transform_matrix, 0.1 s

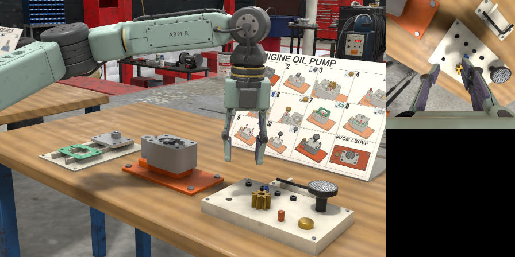R 784 24 124, -1 0 -100, 89 -46 -1, 48. Base. Camera 334 -716 420, 40 87 -28, 91 -41 1
matrix: 0.459 0.889 -0.010 0.784 0.889 -0.459 -0.004 0.024 -0.008 -0.007 -1.000 0.124; gripper: 0.048
base: 0.000 0.000 0.000

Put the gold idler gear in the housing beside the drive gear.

matrix: 0.541 0.841 -0.005 0.796 0.841 -0.541 -0.005 -0.017 -0.006 -0.001 -1.000 0.114
